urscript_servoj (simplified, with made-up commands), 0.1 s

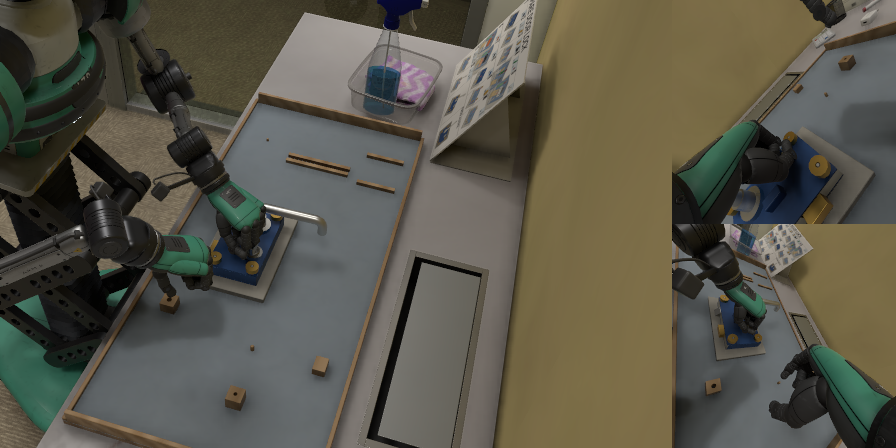R joints 6 61 2 129 74 -72 -10, 409 -235 922, 0 1 -100, 71 71 1, 22, tips 15 21 125, 15 72 126, 6 43 74, -10 40 66, -21 39 59. L joints 22 16 -52 115 -6 -74 38, 432 -45 809, 17 -5 -98, -93 33 -17, 0, tips 35 -65 102, 21 -42 63, 6 -41 64, -10 -37 59, -22 -38 55. Torso joints 245. Base. Camera 766 -883 1838, -13 68 -72, 96 27 8
right: servoj([0.1066, 1.0597, 0.0382, 2.2546, 1.2887, -1.2564, -0.1786])
right: rq_move(197)
right: set_thumb([0.015, 0.021, 0.125])
right: set_index([0.015, 0.072, 0.126])
right: set_middle([0.006, 0.043, 0.074])
right: set_ring([-0.010, 0.040, 0.066])
right: set_little([-0.021, 0.039, 0.059])
left: servoj([0.3790, 0.2726, -0.9002, 2.0150, -0.1076, -1.2836, 0.6591])
left: rq_move(255)
left: set_thumb([0.035, -0.065, 0.102])
left: set_index([0.021, -0.042, 0.063])
left: set_middle([0.006, -0.041, 0.064])
left: set_ring([-0.010, -0.037, 0.059])
left: set_little([-0.022, -0.038, 0.055])
set_torso([0.245])
set_base([0.000, 0.000, 0.0000])

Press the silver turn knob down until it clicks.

right: servoj([0.1172, 1.0597, 0.0307, 2.2495, 1.2901, -1.2583, -0.1787])
right: rq_move(196)
right: set_thumb([0.015, 0.022, 0.125])
right: set_ring([-0.010, 0.041, 0.065])
left: servoj([0.3774, 0.2707, -0.8965, 1.9910, -0.0836, -1.2894, 0.6550])
left: set_middle([0.005, -0.041, 0.063])
set_base([0.000, 0.000, 0.0003])
